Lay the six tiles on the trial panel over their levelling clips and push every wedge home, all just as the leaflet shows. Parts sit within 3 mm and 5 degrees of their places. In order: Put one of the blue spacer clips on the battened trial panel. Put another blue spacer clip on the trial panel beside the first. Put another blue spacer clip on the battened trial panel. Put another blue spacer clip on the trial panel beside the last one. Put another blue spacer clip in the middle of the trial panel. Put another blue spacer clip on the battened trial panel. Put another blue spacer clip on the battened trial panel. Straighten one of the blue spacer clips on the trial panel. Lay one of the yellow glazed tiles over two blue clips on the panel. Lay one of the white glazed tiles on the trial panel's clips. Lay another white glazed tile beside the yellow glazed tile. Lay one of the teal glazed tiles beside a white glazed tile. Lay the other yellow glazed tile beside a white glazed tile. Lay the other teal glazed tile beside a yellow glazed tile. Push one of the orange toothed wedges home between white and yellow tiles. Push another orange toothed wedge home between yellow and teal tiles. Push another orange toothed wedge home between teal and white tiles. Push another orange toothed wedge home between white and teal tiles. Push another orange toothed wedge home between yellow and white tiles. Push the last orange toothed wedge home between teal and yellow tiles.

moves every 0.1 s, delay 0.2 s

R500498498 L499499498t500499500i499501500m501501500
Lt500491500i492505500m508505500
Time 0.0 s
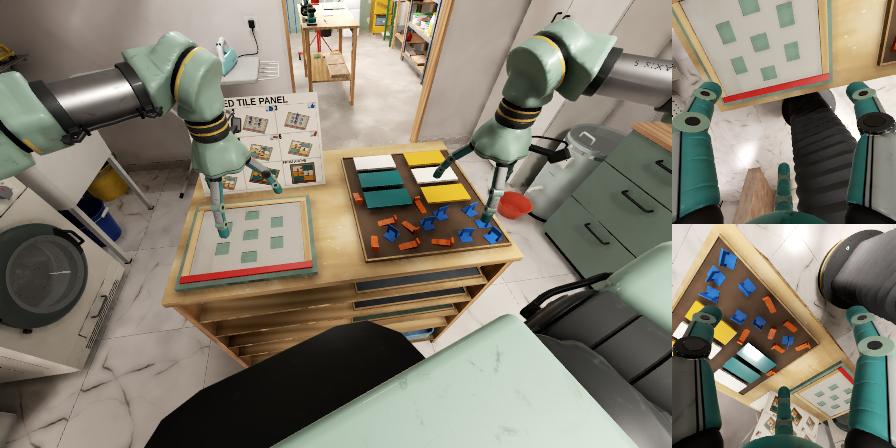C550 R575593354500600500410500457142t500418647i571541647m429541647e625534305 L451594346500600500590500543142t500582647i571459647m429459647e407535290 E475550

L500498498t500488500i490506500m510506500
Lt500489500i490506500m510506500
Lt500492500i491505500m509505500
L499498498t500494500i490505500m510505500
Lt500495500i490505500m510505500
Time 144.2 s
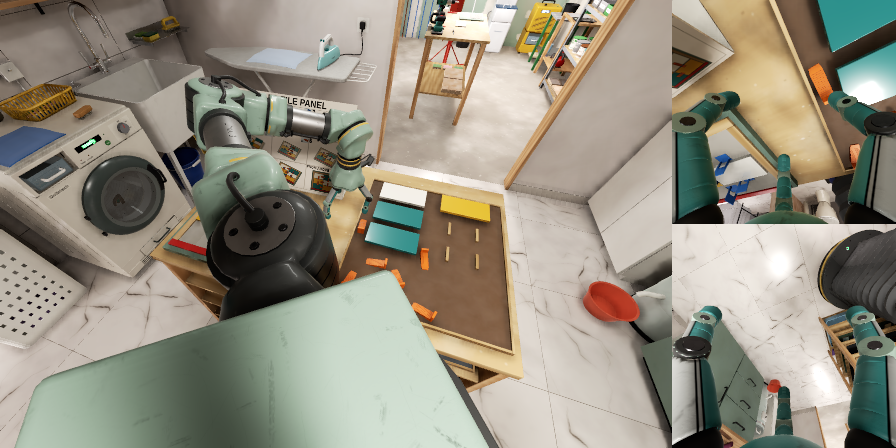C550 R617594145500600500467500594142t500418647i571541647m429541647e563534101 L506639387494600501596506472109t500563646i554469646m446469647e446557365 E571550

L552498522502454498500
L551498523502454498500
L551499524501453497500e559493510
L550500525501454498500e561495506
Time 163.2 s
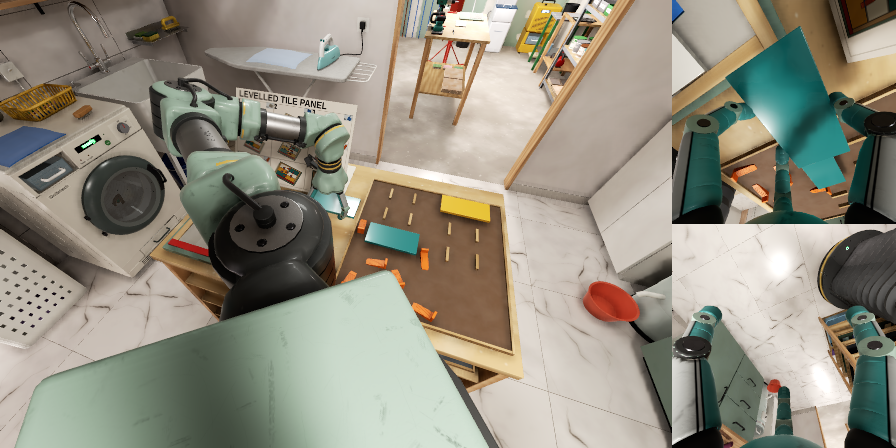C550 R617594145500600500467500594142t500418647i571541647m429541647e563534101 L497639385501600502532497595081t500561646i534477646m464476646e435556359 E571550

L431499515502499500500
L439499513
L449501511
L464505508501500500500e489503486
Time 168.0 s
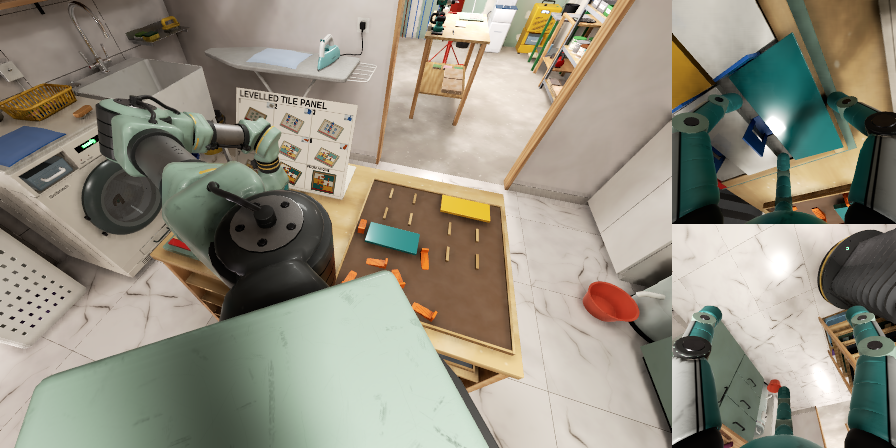C550 R617594146500600500467500594142t500418647i571541647m429541647e563534101 L455650395499600496531504595105t500562646i551469647m448469647e421557346 E571550

L495498488e494501494
L495499489t500499500e492502491
L497499492
L498499495
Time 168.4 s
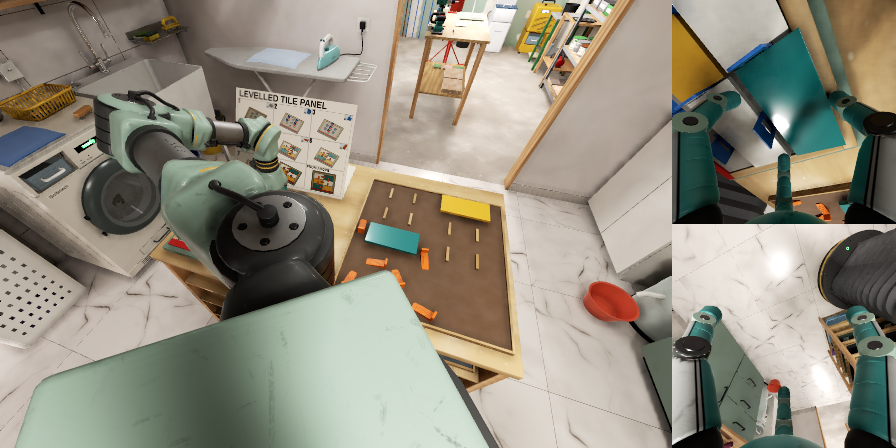C550 R617593145500600500467500594142t500418647i571541647m429541647e563533101 L453648391497600491531510595109t500563647i554469647m447469647e421555346 E571550

L498500497
hold
hold
hold
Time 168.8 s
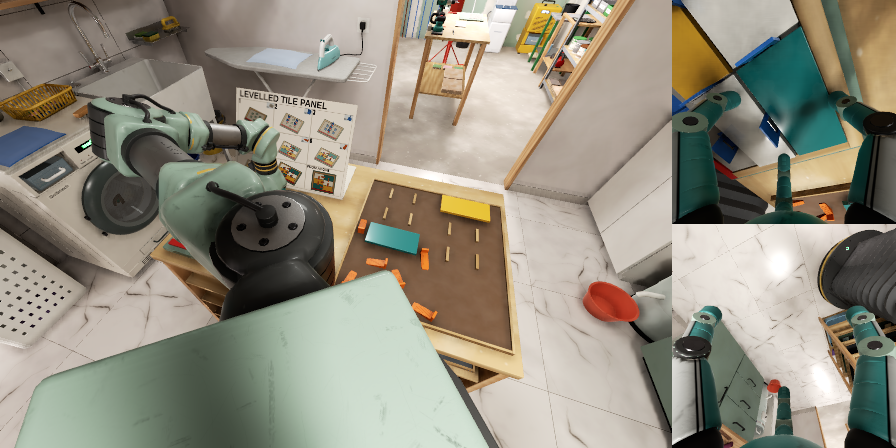C550 R617594145500600500467500594142t500418647i571541647m429541647e563534101 L453649389497600491531510595108t500563647i554469647m447469647e419556344 E571550

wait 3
L500496500
L500493501
L500491501
L499491500
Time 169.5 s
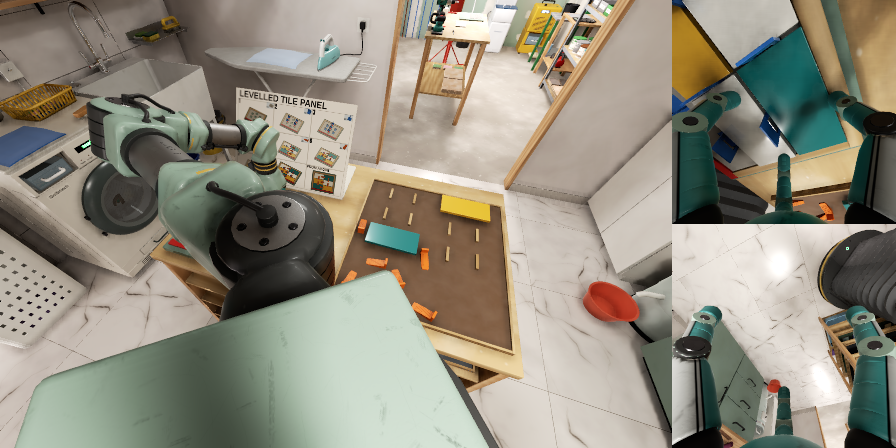C550 R617594146500600500467500594142t500418647i571541647m429541647e563534101 L453648389497600491531510595108t500563647i554469647m447469647e419556344 E571550

L499488499
L499483499
L499480499
L499480499
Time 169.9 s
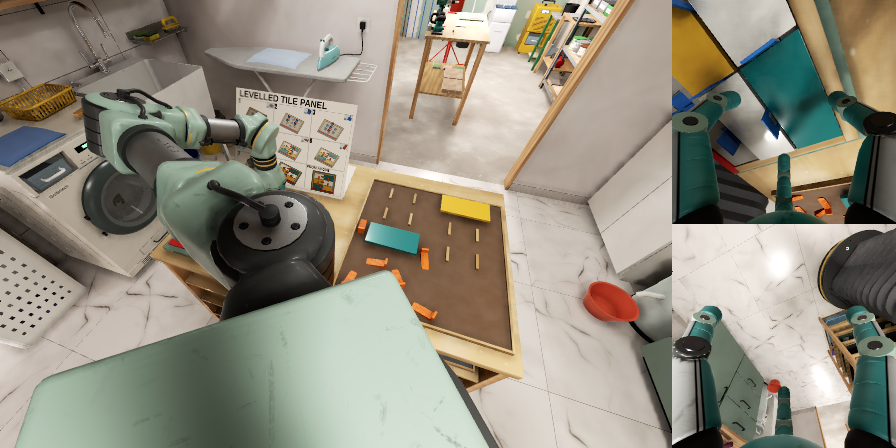C550 R617594145500600500467500594142t500418647i571541647m429541647e563534101 L453644390497600491531510594108t500563647i554469647m447469647e419554344 E571550

L500484499
L500489500
L499494499
hold
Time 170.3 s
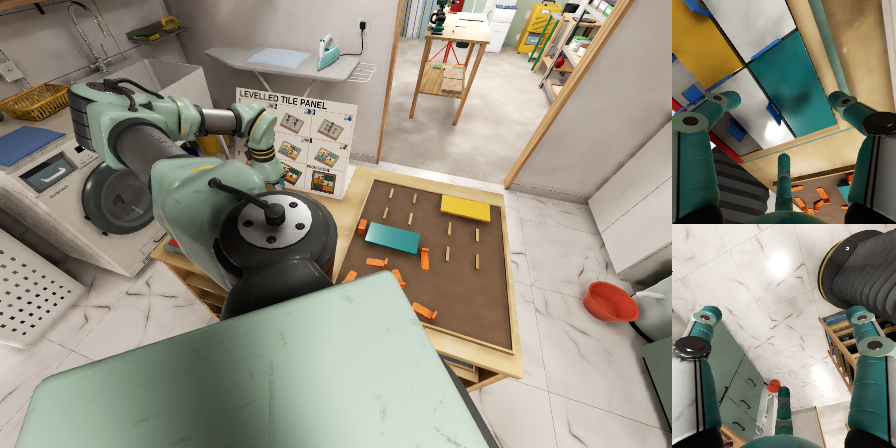C550 R617594146500600500467500594142t500418647i571541647m429541647e563534101 L453638390497600491531510595108t500563647i554469647m447469647e418550343 E571550

hold
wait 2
B504496502
B512489505
L501498499 B521480508
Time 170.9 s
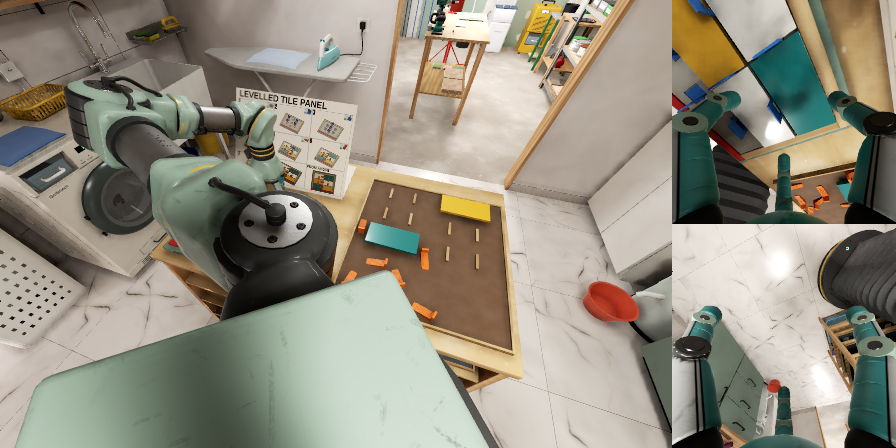C550 R617594146500600500467500594142t500418647i571541647m429541647e563534101 L453637389497600491531510595108t500563647i554469647m447469647e418549343 E571550

B530472511
B537465515
B543460517
B547457519
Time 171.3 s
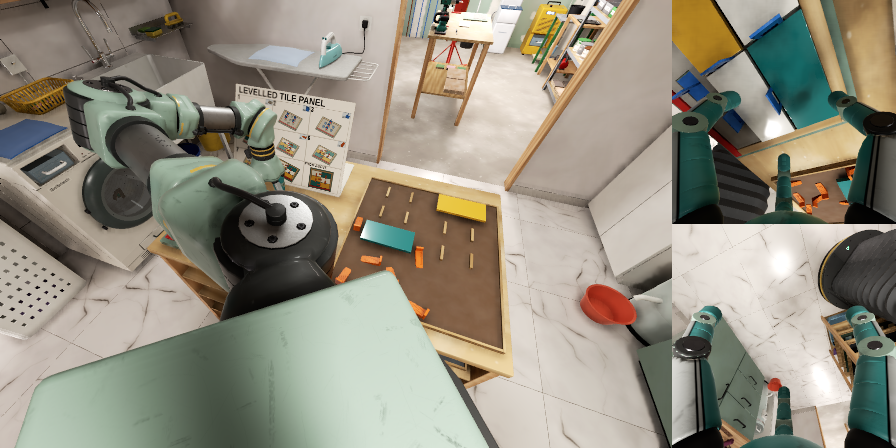C550 R618593145501600499467501594142t500418647i571541647m429541647e568534099 L454638389498600490531510594108t500563647i554469647m447469647e422549340 E571550

B550455519
B551454520
B550454520
B547457519
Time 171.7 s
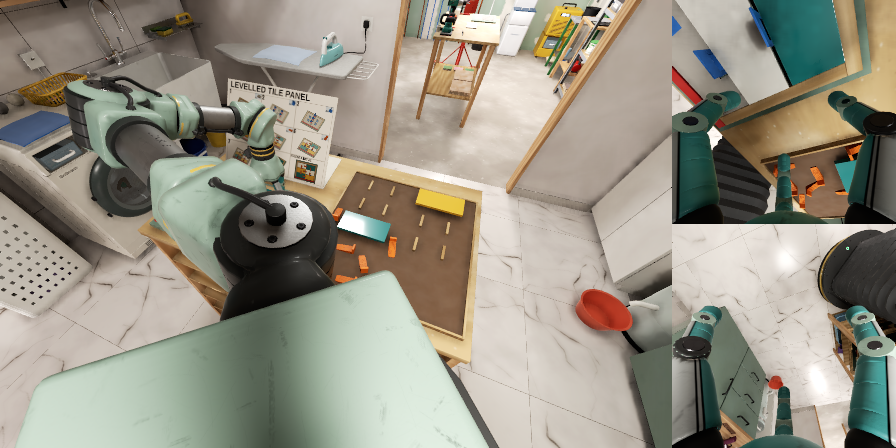C550 R617594145500600500467500594142t500418647i571541647m429541647e567534100 L453637390497600491531510595108t500563647i554469647m447469647e420549341 E571550

B542461517
B537466514
B530472512
B522479509
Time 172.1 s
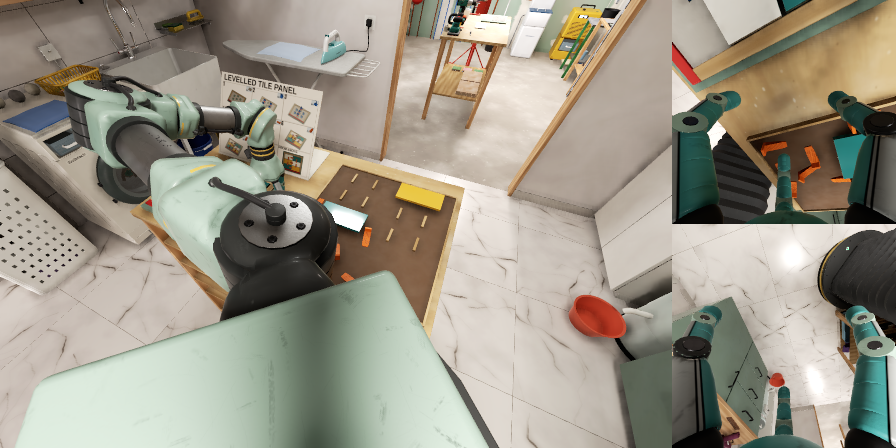C550 R616594146499600500467500594142t500418647i571541647m429541647e562534101 L453637390497600491531510595108t500563647i554469647m447469647e416549343 E571550

B512488505
hold
hold
hold
